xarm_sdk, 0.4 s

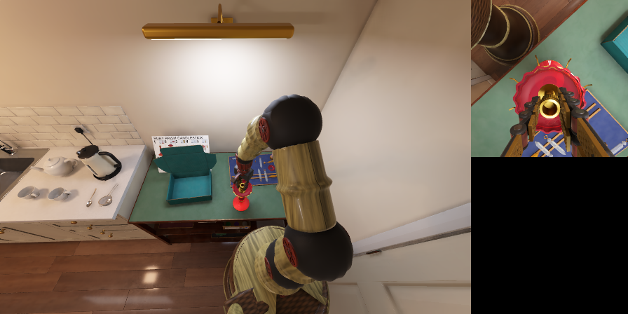R 441 -45 257, -1 1 -100, 86 51 0, 27. Base. Camera 46 163 1080, 58 -24 -78, -38 -93 0
arm.set_servo_cartesian([441.0, -44.6, 257.0, -180.0, -0.6, 120.8])
arm.set_gripper_position(175)
base.move(0.0, 0.0, 0.0)

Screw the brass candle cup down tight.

arm.set_servo_cartesian([442.1, -45.5, 256.6, -179.6, 0.1, 65.5])
arm.set_gripper_position(2)
base.move(0.0, -0.1, 0.0)
